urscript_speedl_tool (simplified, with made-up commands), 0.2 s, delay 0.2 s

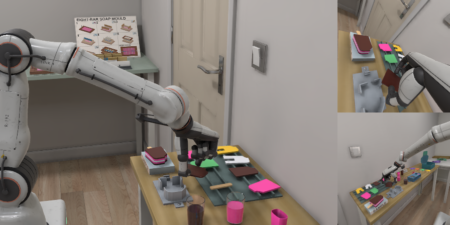R 75 607 1204, 8 100 -2, 53 -2 85, 30, tips 22 31 157, 23 101 157, 9 63 89, -14 60 80, -31 59 73. Base. Camera 1538, 0 33 95, 100 0 0

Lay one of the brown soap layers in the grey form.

speedl(in_tool([0.024, -0.066, 0.005, 0.08, -0.02, 0.68]), a=5)
rq_move(227)
set_thumb([0.000, 0.000, 0.000])
set_index([0.000, 0.000, 0.000])
set_middle([0.000, 0.000, 0.000])
set_ring([0.000, 0.000, 0.000])
set_little([0.000, 0.000, 0.000])
set_base([0.000, 0.000, 0.00])
